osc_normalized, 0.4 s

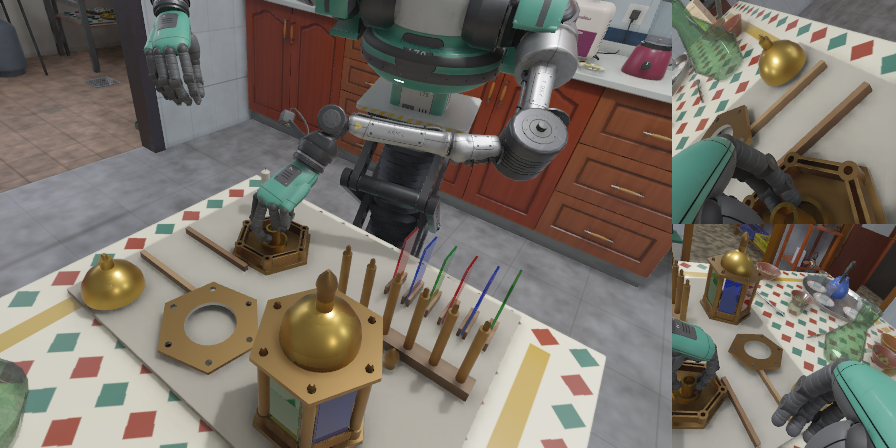R 453 -312 245, -2 27 -96, 89 44 10, 30, tips 15 24 124, 21 69 126, 4 69 125, -12 70 122, -28 72 109. L 510 -114 53, 3 -3 -100, -93 36 -4, 22, tips 15 -27 124, 24 -63 125, 6 -64 126, -10 -43 56, -22 -42 51. Base. Camera 1015 194 515, -75 -28 -60, -41 91 10

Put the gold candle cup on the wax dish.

[0.000, 0.000, 0.000, 0.000, 0.000, 0.000, 0.38, 0.000, 0.000, 0.000, 0.000, 0.000, 0.000, 0.000, 0.000, 0.000, 0.000, 0.000, 0.000, 0.000, 0.000, 0.000, 0.000, 0.000, 0.000, 0.000, 0.000, 0.000, 0.21, 0.001, 0.048, 0.001, 0.001, -0.055, 0.001, 0.000, -0.055, 0.001, 0.001, 0.017, 0.023, 0.000, 0.007, 0.016, 0.000, 0.000, 0.000]
